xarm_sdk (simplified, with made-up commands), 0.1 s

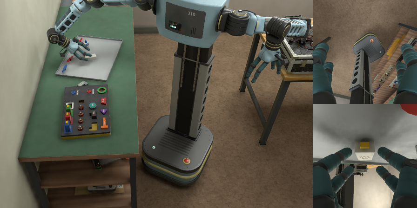R 169 -561 889, -51 52 -68, -72 -70 0, 41, tips 18 -28 131, 19 29 131, -19 28 131, -19 -28 131. L 235 420 1174, 0 0 -100, 80 -60 0, 112, tips 19 66 131, 19 -66 131, -19 -66 131, -19 66 131. Base. Camera 1435 485 2046, -65 -30 -70, -45 89 3
right.set_servo_cartesian([168.8, -560.6, 888.7, 179.7, 46.8, -46.1])
right.set_gripper_position(308)
right.move_thumb(18.4, -28.2, 130.9)
right.move_index(18.6, 28.5, 131.4)
right.move_middle(-18.6, 28.4, 131.0)
right.move_ring(-18.6, -28.3, 130.8)
left.set_servo_cartesian([234.6, 420.4, 1173.7, -179.8, 0.0, 52.8])
left.set_gripper_position(850)
left.move_thumb(18.6, 66.1, 131.0)
left.move_index(18.6, -66.1, 131.0)
left.move_middle(-18.6, -66.1, 131.0)
left.move_ring(-18.6, 66.1, 131.0)
base.move(0.0, 0.0, 0.0)

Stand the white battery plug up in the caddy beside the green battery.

right.set_servo_cartesian([168.9, -560.6, 888.5, 179.6, 46.8, -46.1])
right.set_gripper_position(243)
right.move_thumb(18.4, -22.2, 130.9)
right.move_index(18.6, 21.5, 131.3)
right.move_middle(-18.6, 22.4, 131.0)
right.move_ring(-18.6, -23.3, 130.8)
left.set_servo_cartesian([234.7, 420.4, 1173.7, -179.9, 0.1, 52.8])
